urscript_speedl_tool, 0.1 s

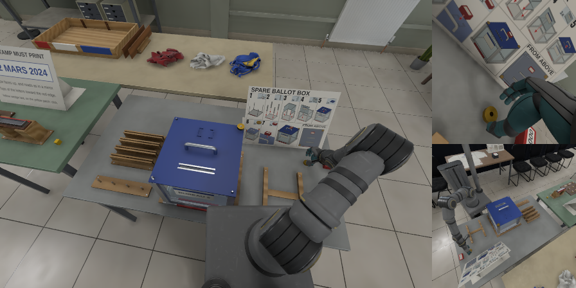R 454 774 431, 0 100 0, 18 0 98, 44, tips 12 11 104, 18 68 105, 4 68 105. Base. Head 0 56. Camera 818, 0 83 56, 100 0 0

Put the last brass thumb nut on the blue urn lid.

speedl(in_tool([0.004, 0.004, 0.077, 0.00, 0.00, 0.00]), a=5)
rq_move(115)
set_thumb([0.000, 0.000, 0.000])
set_index([0.000, 0.000, 0.000])
set_middle([0.000, 0.000, 0.000])
set_base([0.000, 0.000, 0.00])
set_head([0.00, 0.00])
